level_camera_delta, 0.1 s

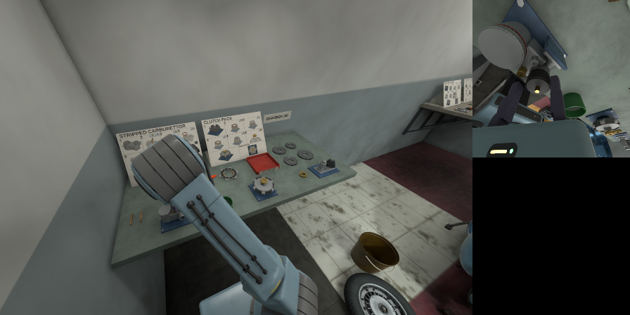R -248 564 448, -1 100 0, 10 0 100, 48. Camera 1468, 0 60 80, 100 0 0

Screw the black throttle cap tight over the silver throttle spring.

R489500499501444500500
